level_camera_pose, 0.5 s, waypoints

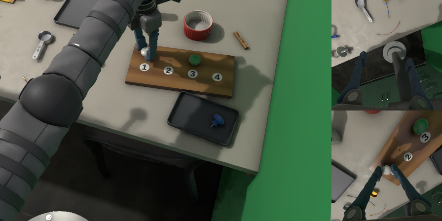R -53 661 553, 0 100 0, 58 0 -81, 30. L -406 512 405, 0 100 0, 64 0 -77, 124. Camera 710, 0 88 48, 100 0 0
R487665388500600500558500419030 L399628351500600500564500423124

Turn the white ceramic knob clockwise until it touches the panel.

R487666388500600500559500419043
